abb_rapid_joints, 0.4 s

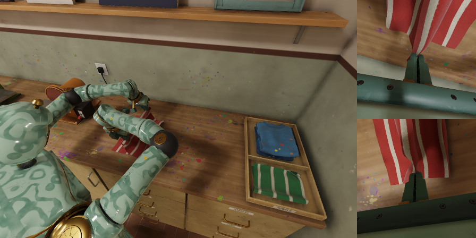R joints 119 8 -92 108 -122 100 49, 443 51 104, 26 9 -96, 35 -94 1, 2. L joints 107 26 -84 82 102 -102 -71, 666 135 105, 42 2 -91, -33 93 -13, 2. Torso joints 218. Base. Camera 176 -494 738, 58 45 -68, 61 -80 -1
T_ROB_R: MoveAbsJ [119.2,7.9,-91.8,107.7,-121.6,100.2,49.0], vmax, fine, tool0;
T_ROB_R: g_MoveTo 1.8;
T_ROB_L: MoveAbsJ [106.9,26.0,-84.0,82.4,102.3,-102.4,-70.7], vmax, fine, tool0;
T_ROB_L: g_MoveTo 2.3;
Set_torso [218.1];
Set_base [0.0,0.0,0.0];

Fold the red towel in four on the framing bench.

T_ROB_R: MoveAbsJ [124.4,14.4,-91.1,109.5,-117.5,103.7,41.8], vmax, fine, tool0;
T_ROB_R: g_MoveTo 1.7;
T_ROB_L: MoveAbsJ [109.8,19.0,-82.1,74.8,103.7,-102.8,-70.0], vmax, fine, tool0;
T_ROB_L: g_MoveTo 0.0;
